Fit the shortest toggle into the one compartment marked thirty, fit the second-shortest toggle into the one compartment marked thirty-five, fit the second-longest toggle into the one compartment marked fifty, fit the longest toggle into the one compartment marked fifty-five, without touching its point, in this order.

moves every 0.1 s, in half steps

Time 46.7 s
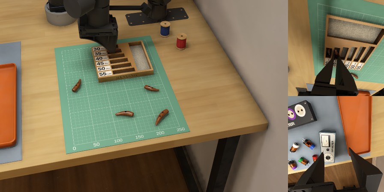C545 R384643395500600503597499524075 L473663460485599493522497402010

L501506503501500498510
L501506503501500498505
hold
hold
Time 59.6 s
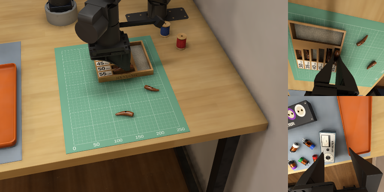C545 R384643395500600503597499524075 L485663439497600493522494403012

L503516502
hold
hold
hold
L502508501502500497510
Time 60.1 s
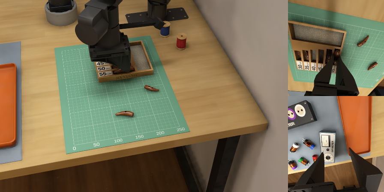C545 R384643395500600503597499524075 L485664439497600494522495403012

L502508501502500497505
hold
hold
L501494498500500500500
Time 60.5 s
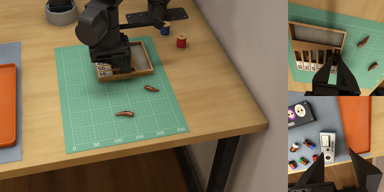C545 R384643395500600503597499524075 L485664440498600494522495403017

L499476495497502501500
L494452494495502501540
L497430494495500501540
L499414495495500501540
